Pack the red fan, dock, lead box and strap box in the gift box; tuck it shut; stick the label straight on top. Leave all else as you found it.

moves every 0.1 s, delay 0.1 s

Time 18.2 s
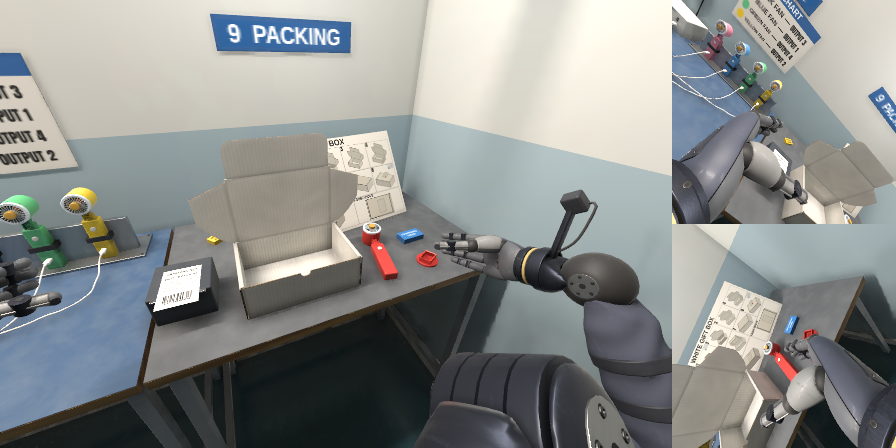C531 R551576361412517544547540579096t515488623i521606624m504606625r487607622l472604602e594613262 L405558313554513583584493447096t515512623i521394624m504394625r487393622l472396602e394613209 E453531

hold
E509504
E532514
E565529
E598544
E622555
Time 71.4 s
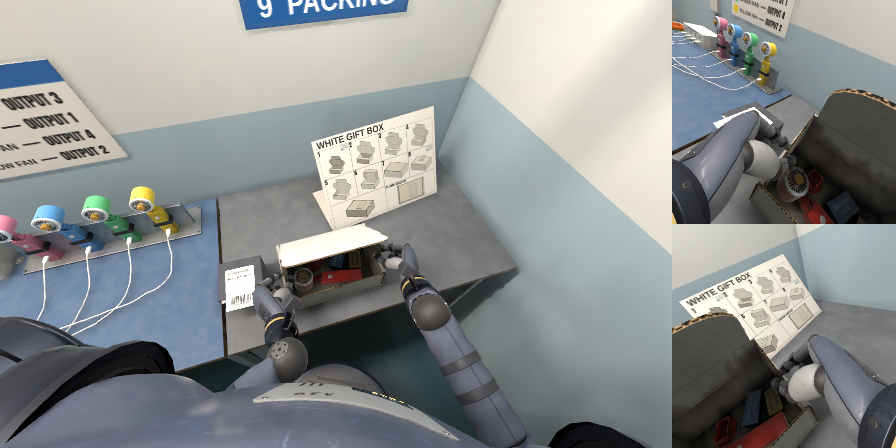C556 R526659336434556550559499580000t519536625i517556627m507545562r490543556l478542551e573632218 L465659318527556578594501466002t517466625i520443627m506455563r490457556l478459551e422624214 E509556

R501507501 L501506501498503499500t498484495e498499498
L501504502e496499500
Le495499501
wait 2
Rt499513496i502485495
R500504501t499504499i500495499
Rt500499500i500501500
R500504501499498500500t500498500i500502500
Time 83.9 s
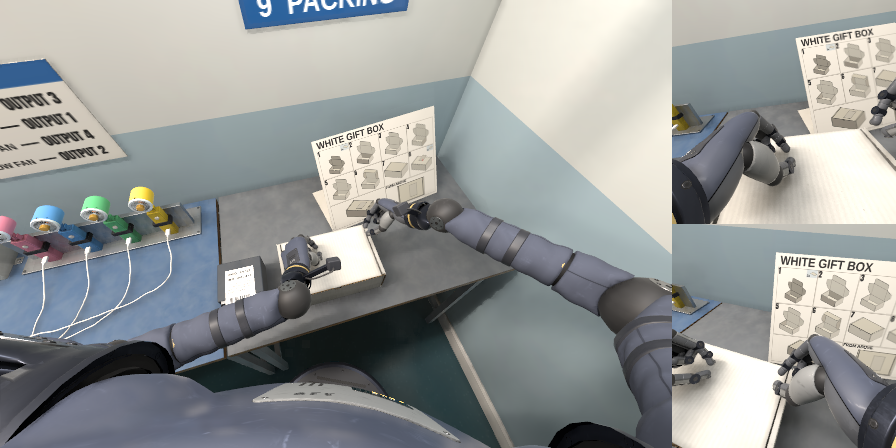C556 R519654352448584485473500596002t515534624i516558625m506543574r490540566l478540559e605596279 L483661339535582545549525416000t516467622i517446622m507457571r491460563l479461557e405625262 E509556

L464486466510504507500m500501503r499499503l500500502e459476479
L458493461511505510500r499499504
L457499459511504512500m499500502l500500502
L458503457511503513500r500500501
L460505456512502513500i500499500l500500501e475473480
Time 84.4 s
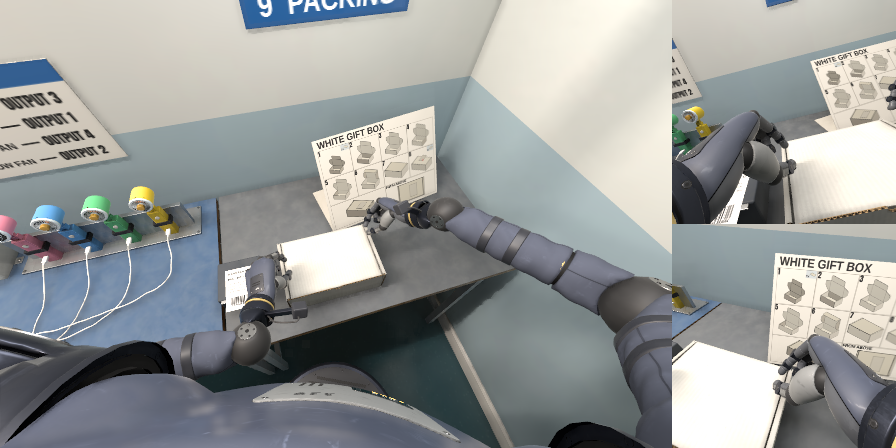C556 R520654353448584485473500596002t515534624i516559625m506543575r490541566l478540559e606596280 L463655321526579556537546419010t515471624i515436625m507457573r490460566l479461559e385611252 E509556

L460509457513501513500e482478484
L461514458514501514500
L468516466512502512500
L478516477509501509500
L488511489505500505500
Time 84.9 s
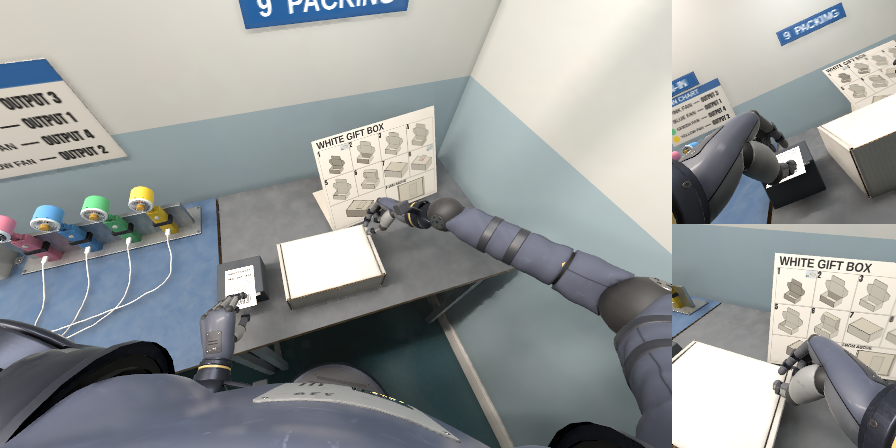C556 R520654353448584486473500596002t515534624i516559625m506543575r490541566l478540559e606596280 L442659300510568573520570432011t515472624i515435625m506457574r490460566l479461560e376600243 E509556

L496505496502500502500
hold
hold
L500501500
L499504502
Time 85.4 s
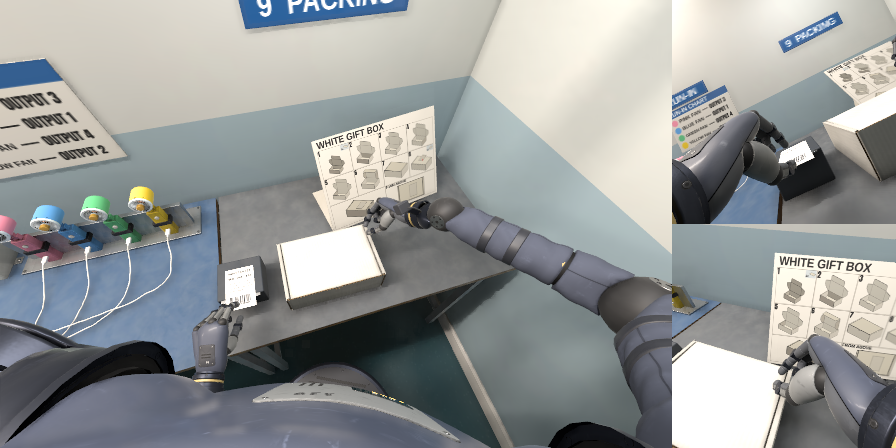C556 R520654353448584486473500596002t515534624i516559625m506543575r490541566l478540559e606596280 L439662297507564576517574435011t515472624i515435625m506457574r490460566l479461560e377601241 E509556

L498507504
L498512506
L497515508500501500500
L497514509
L497511509
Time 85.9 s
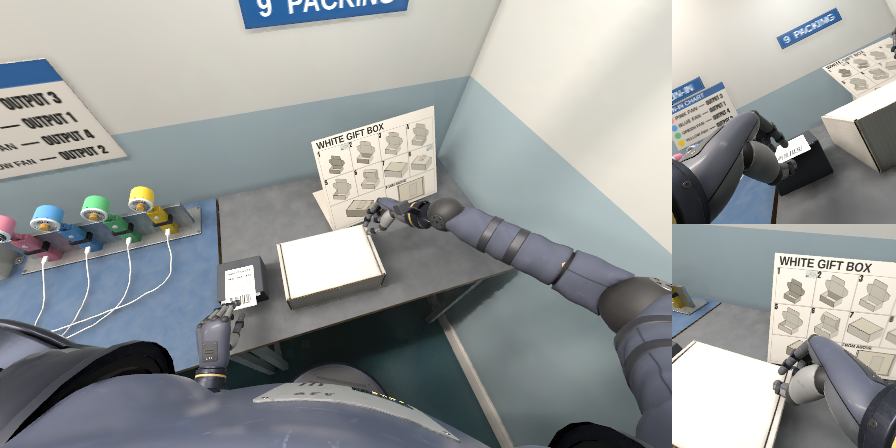C556 R520654353448584486473500596002t515534624i516559625m506543575r490541566l478540559e606596280 L437668300508564576516575435011t515472624i515435625m506457574r490460566l479461560e378603242 E509556

L497506511
L497502512
L498501509
L499500506
hold
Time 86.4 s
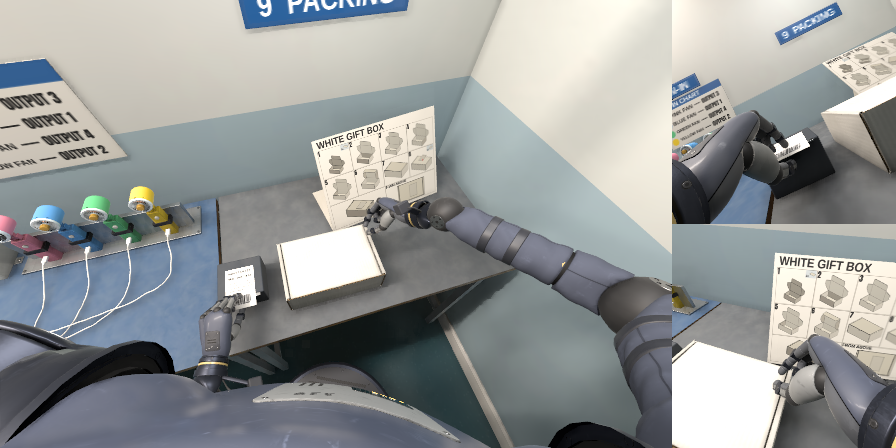C556 R520654353448584486473500596002t515534624i516559625m506543575r490541566l478540559e606596280 L436671305508564576516574435011t515472624i515435625m506457574r490460566l479461560e379604244 E509556

hold
L500500500
hold
Lt500495500i500504500
Li500505500
L500499499t500495500i500505500
L501498498t500495500i501505500
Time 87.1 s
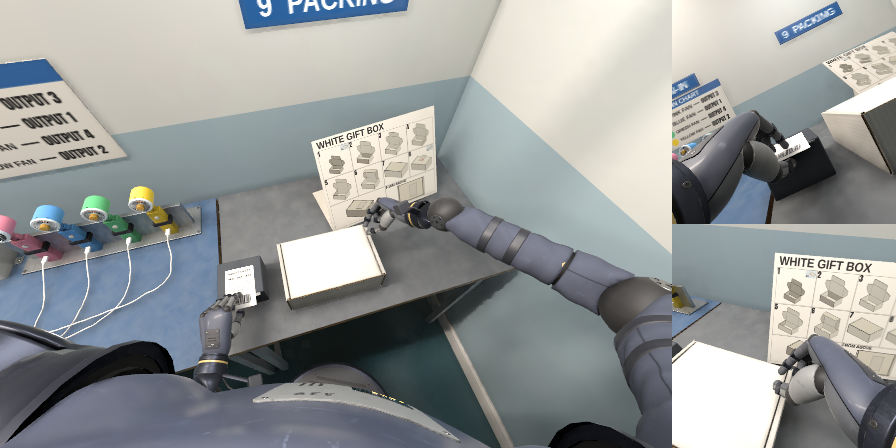C556 R520654353448584486473500596002t515534624i516559625m506543575r490541566l478540559e606596280 L436671306508565576516574435006t515469624i515438626m506457574r490460566l479461560e379604244 E509556

L501498497t500495500i501505500
L501498497t500495500i501505500
L501498498t500495500i500505500
L501498498t500495500i499500500
L501497497i500502499
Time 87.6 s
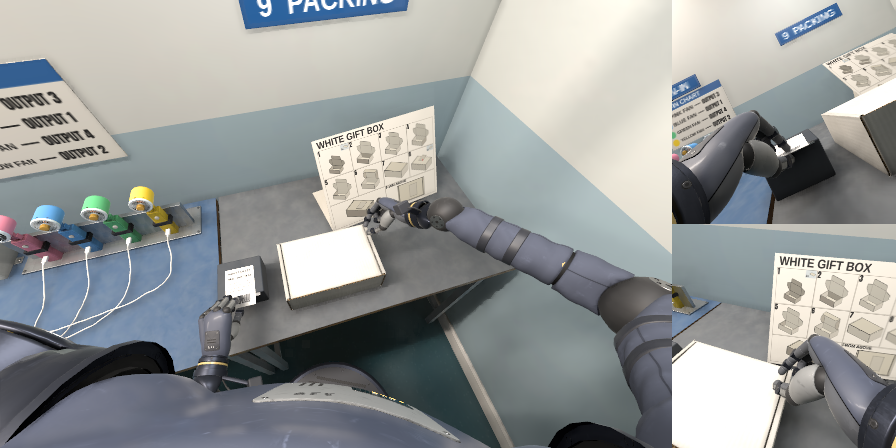C556 R520654353448584486473500596002t515534624i516559625m506543575r490541566l478540559e606596280 L437670305508564576516574435000t515462625i516443626m506457574r490460566l479461560e378604244 E509556

Lt501496498i501507497r500500499
L500499498t501493497i502512496m501500497r500500497l500500498
L500497499t501490496i502513496
L500494499m500500497r500500497l501500497
L500490500i502512496m500500497r500500497
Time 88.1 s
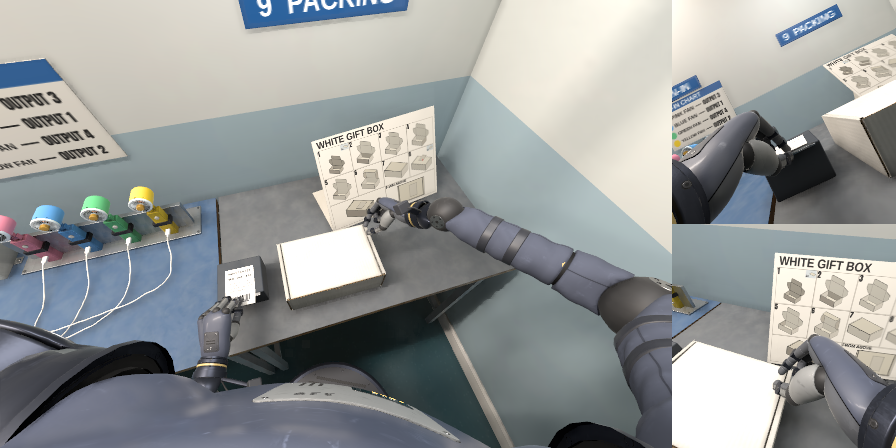C556 R520654353448584485473500596002t515534624i516559625m506543575r490541566l478540559e606596280 L437668304508564576516575435000t515458624i516446625m506457572r490460564l479461558e378603243 E509556

L500486500m500500497r500500497l501499497
L500483500m500500497r500500497
L499480502m500500497r500500497l500500498
L499474503m500500497r500499497l500500498
L500468502
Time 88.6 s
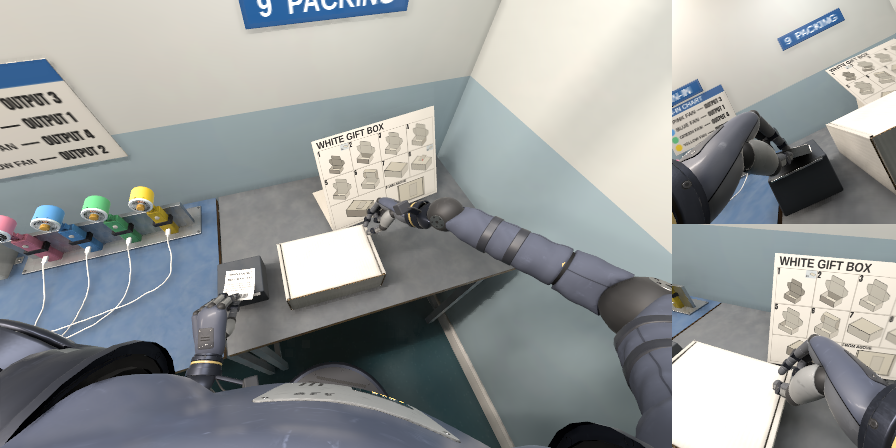C556 R520654353448584486473500596002t515534624i516559625m506543575r490541566l478540559e606596280 L436660305508565576516574435000t515458624i516447625m506457567r490460560l479460554e374599245 E509556

L500466502m500500497r500499498l500499498
L499467502e489481510
L499474501
L500483501m500499499r499499499l500499499
L500492501
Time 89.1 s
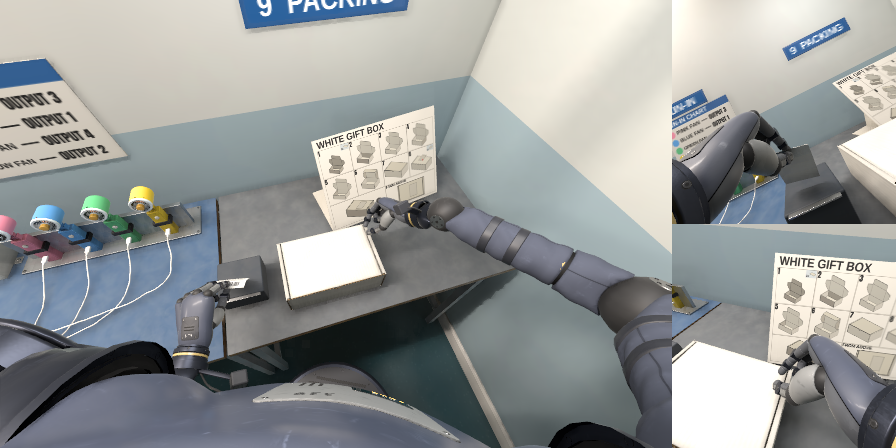C556 R520654353448584486473500596002t515534624i516559625m506543575r490541566l478540559e606596280 L436643306508565576516574435000t515458624i516447625m506457564r490459557l478459552e368589248 E509556

hold
Lt502491496m500499499r500498499
hold
L502500501
L509500504500499499500
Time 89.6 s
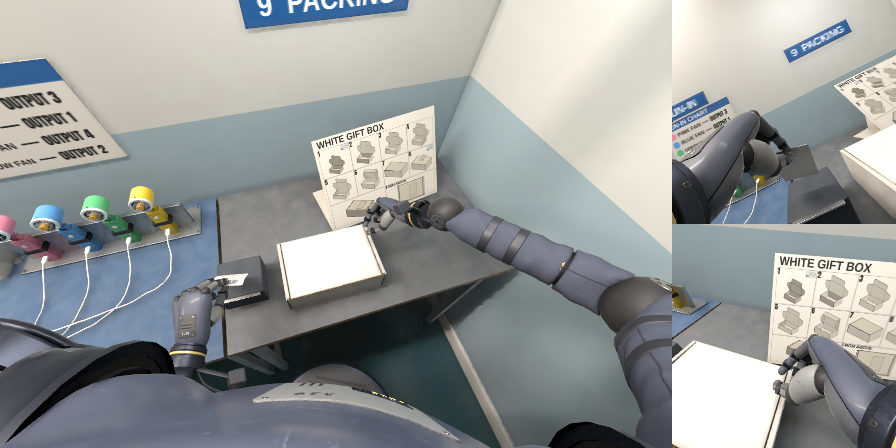C556 R520654353448584486473500596002t515534624i516559625m506543575r490541566l478540559e606596280 L436641306508565576516574435000t515458623i517448625m506455562r490457556l478458551e368588249 E509556

L519500509
L534500516501498498500
L546500522501497497500
L552500525501497496500e541551501
L553499526501497496500e546548506
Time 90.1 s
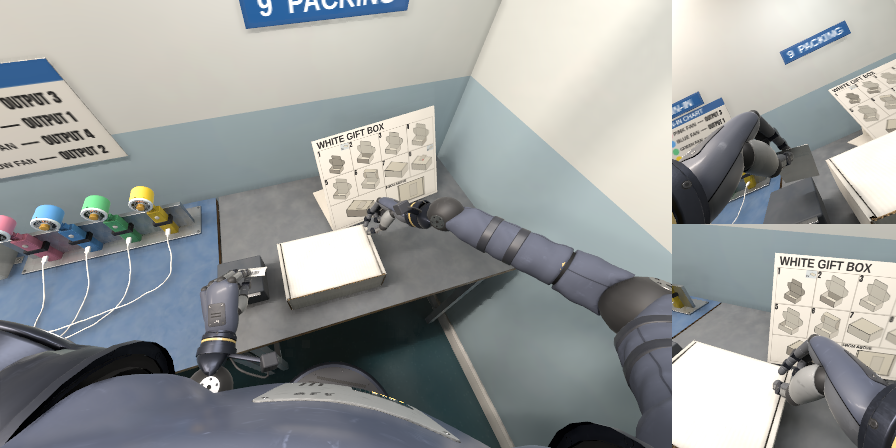C556 R520654353448584486473500596002t515534624i516559625m506543575r490541566l478540559e606596280 L450642313507564577521574437000t515458623i517448625m506455562r490457556l478458551e378603246 E509556

L553500526501497497500e551545508
L552500525501497497500e554540511
L552500525500497496500e556533514
L551500524500497496500e555526515
L541502519501498497500
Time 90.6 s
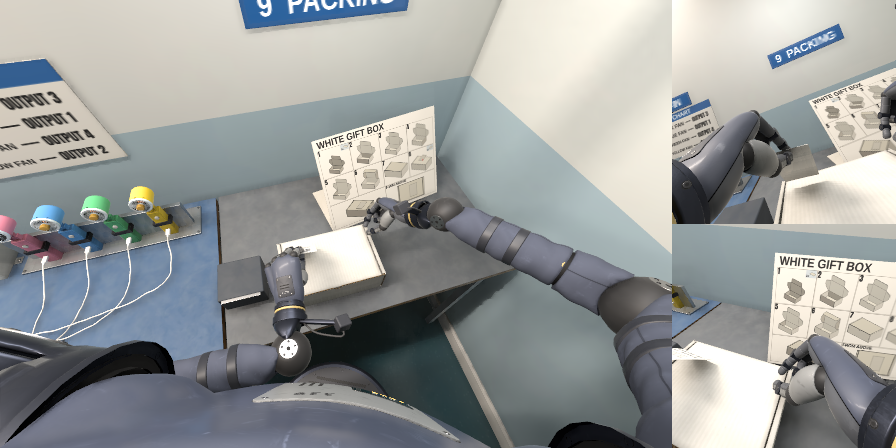C556 R520654353448584486473500596002t515534624i516559625m506543575r490541566l478540559e606596280 L479642327506562578530574439000t515458623i517448625m506455562r490457556l478458551e406627252 E509556

L529506513501499498500
L514509507
L504511501500500499500
L500512497499500499500
R498500499 L501512494
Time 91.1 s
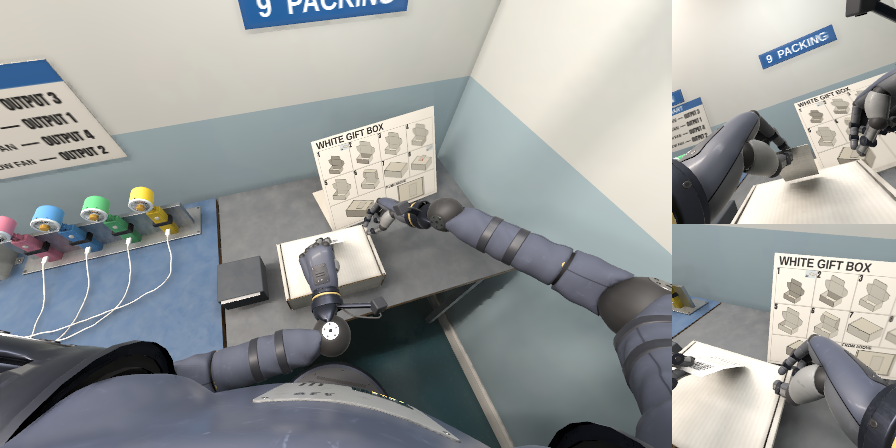C556 R520654353448584486473500596002t515534624i516559625m506543575r490541566l478540559e605596280 L493645334506561579534573441000t515458623i517448625m506455562r490457556l478458551e422632255 E509556

R492502497500498500500 L502512492498500499500
R482504495500496500500 L502513491497500499500
R468507492500493500500 L502513491496500499500
R456509488500491500500 L502514492496500499500
R452510486500490500500e473509515 L501514493497500500500
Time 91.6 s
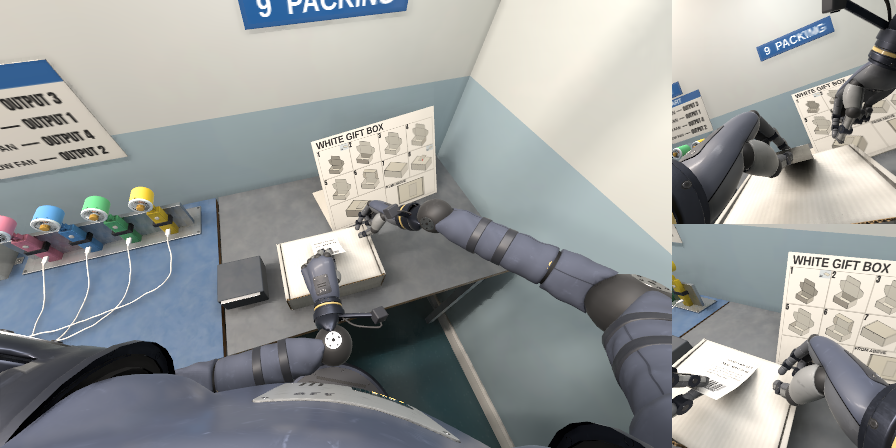C556 R511656351449584482467500595002t515534624i516559625m506543575r490541566l478540559e601598282 L494652330507564576535570438000t515458623i517448625m506455562r490457556l478458551e422633253 E509556

R455510487500491500500e473507515 L501514493497500500500
R470510490500494500500 L502515495497500499500
R485511493500497500500 L502515496497500499500
R494511495 L501511497
R497511497500499500500 L501507499499500500500
